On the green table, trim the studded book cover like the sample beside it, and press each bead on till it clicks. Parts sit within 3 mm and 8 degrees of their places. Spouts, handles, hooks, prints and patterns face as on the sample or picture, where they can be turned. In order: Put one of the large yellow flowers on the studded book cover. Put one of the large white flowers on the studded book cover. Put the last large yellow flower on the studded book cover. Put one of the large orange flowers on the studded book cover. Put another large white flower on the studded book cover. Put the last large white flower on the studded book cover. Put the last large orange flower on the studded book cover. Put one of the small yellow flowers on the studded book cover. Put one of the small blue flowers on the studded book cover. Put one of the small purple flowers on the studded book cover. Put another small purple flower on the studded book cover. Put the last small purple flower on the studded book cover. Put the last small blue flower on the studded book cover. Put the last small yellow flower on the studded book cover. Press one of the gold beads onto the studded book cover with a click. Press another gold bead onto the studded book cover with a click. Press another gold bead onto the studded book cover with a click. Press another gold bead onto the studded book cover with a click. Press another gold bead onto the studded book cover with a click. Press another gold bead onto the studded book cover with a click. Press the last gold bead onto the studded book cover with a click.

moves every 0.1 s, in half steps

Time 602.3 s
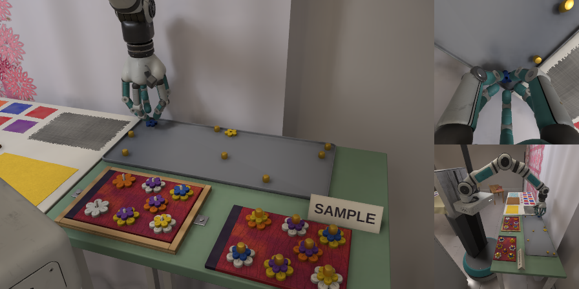C531 R456612471500600500418500557027t500478646i521493646m513517647r488517646l479493646e443491388

R501506498503500503500
R500514500504500506500
R503518499
R501516498
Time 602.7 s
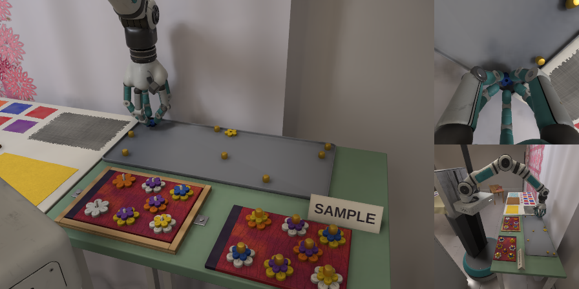C531 R456615472498600501418497557027t500478646i521493646m513517647r488517646l479493646e444492389

R501510498502500501500
R499504497
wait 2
Rt500501500i499500500m499499500
Rt500504500i496501500m497496500r502497500l504501500
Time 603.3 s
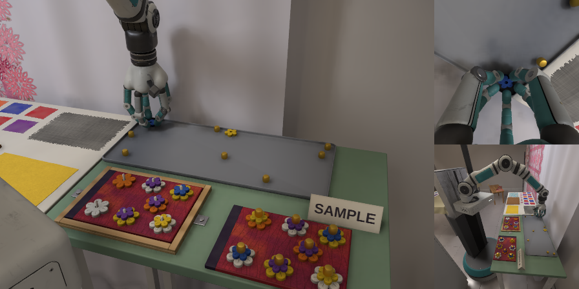C531 R456616472497600502418497557027t500478646i521493646m513517647r488517646l479493646e444493389

Rt500505500i493503500r504494500l507503500
Rt500505500i496502500m497496500r502497500l505502500
Rt500505500i495502500m496496500r503496500l505502500
Rt500505500i499500500m496496500r501500500l501500500
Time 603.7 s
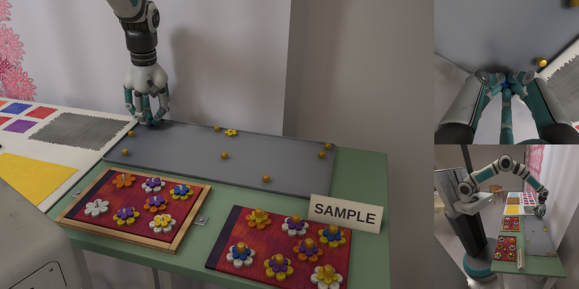C531 R456616472497600502418497557018t500484647i516495647m510514647r490514647l484495647e444493389

Rt500501499i496501498m498497498r502498499l503501498
Rt500502498i495501497m497495496r503496497l505502497
Rt500504497i493502497m496494496r504494497l507503497
Rt500504499
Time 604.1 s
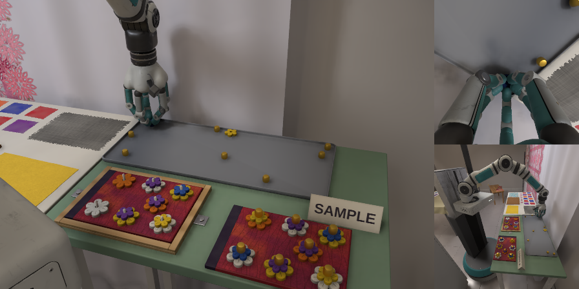C531 R456616472497600502418497557013t500487645i514495646m509512646r491512646l486495646e444493389

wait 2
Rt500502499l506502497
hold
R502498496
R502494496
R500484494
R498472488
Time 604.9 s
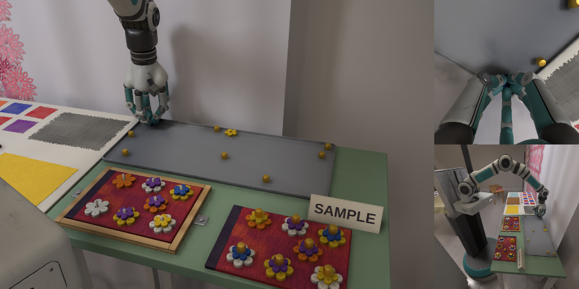C531 R456615471497600502418497557012t500487646i514495647m509512647r491512646l486495647e444492388

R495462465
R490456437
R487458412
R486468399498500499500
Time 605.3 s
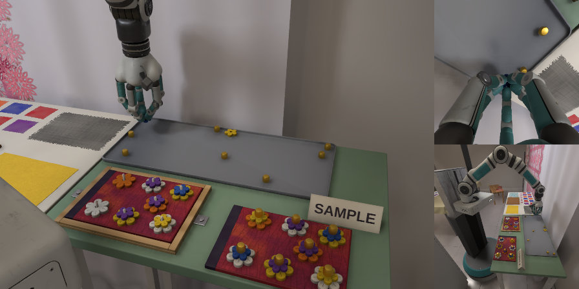C531 R454607459497600503418496557012t500487646i514495647m509512647r491512646l486495647e442478380

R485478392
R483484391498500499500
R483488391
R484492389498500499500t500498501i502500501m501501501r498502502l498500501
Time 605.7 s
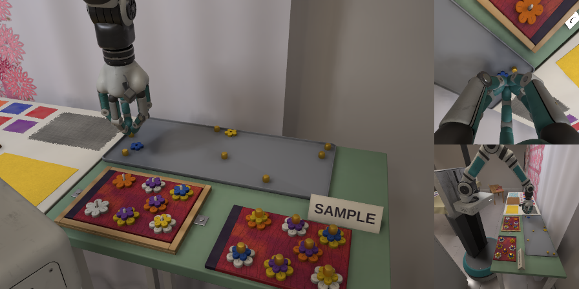C531 R450603436498600502418497557007t500489645i511496645m507509645r493509645l488496645e440464367

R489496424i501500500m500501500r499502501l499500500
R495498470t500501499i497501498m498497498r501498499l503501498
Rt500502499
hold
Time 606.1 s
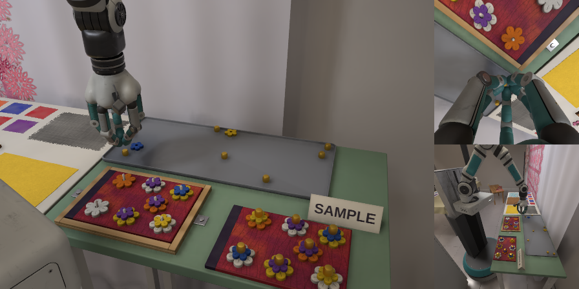C531 R449603426498600501418498557007t500488645i511496645m507509645r493509645l488496645e439460362

R501496503t500501500i498501499m499499499r501499499l502501499
R504492512500498500500t500495500i504499500m502503500r498504500l497499500
R505498530501494498500t500490501i510497501m506508501r494509501l491497501
R508512549501492498500t500488501i511497501m507510501r493510501l489497501
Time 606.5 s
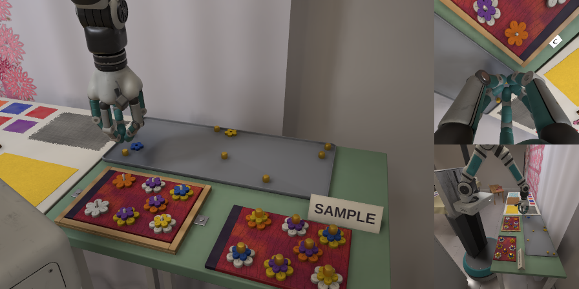C531 R449602430499600501417498555014t500484645i514495645m508512645r491512645l486495645e439462364

R510524558498490499500t500492501
R509530560498490499500r497504501
R508530549501492498500i502499501m501502501
R505526530501494498500
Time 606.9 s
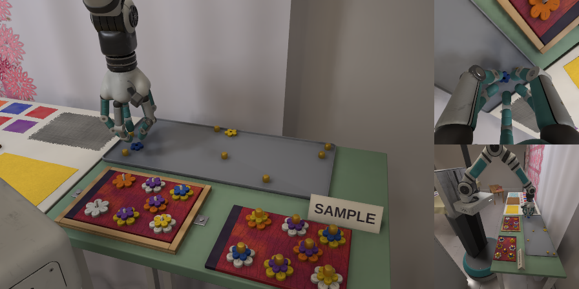C531 R451609443500600500413500550032t500476646i522493646m514519646r486519646l477493646e441471374

R502516512
R501506503
hold
hold
hold
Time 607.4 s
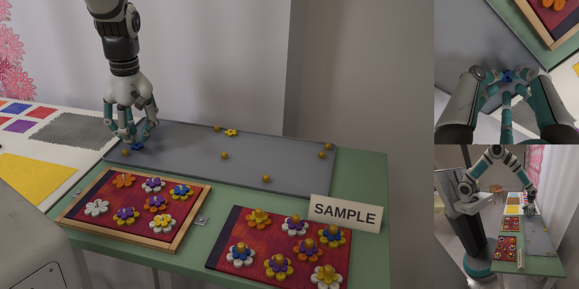C531 R452612445500600500412500548032t500476646i523493647m514520647r486519646l477493646e441473376

R499508497503500503500
R498516495504500506500
R500518496
R499514497
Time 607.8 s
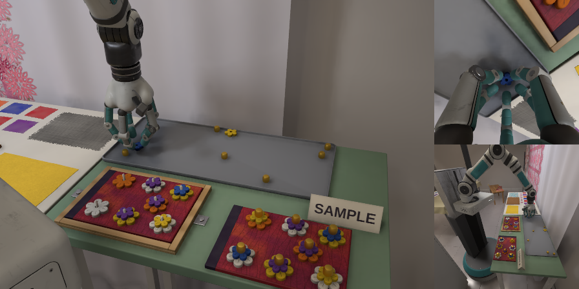C531 R451614444497600501413497548032t500476646i523493647m514520647r486519646l477493646e442475377

R499510497
R499504497
R501500498
Rt500501500i498501500m499498500r501499500l501500500
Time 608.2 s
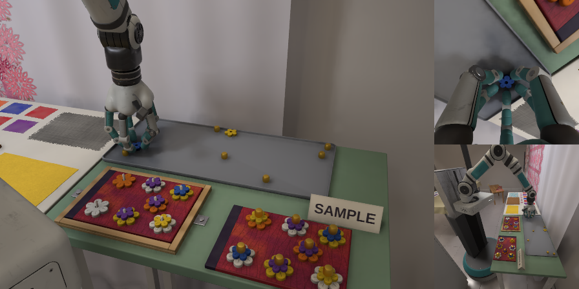C531 R451616445497600502413497548032t500476646i523493647m514520647r486519646l477493646e442476378

Rt500505500i494502500m497495500r503496500l504501500
Rt500508500i491503500m495493500r505493500l508502500
Rt500510500i494502499m497495499r506491500l510503500
Rt500505500i494502499m496495499r503496500l505501500
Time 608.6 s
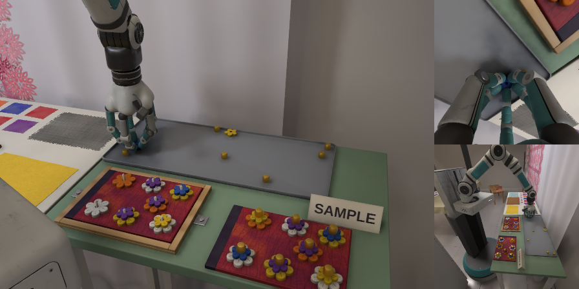C531 R451616445497600502413497548017t500484647i516495647m510514647r490514647l484495647e442476378

Rt500501500i495502500m497495500r501499500l505502500
Rt500502498i496501498m498497498r502496497l503501498
Rt500505497i493502496m496495496r505493496l507502496
Rm497495496
Rt500503499r504495497l506502497
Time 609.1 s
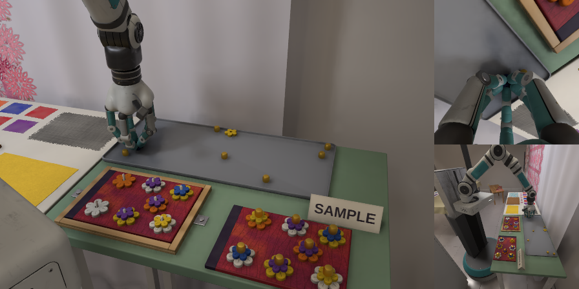C531 R451616445497600502413497548012t500487645i514495646m509512646r491512646l486495646e442476378

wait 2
R502496496
R500494496
R500486496
R500480494
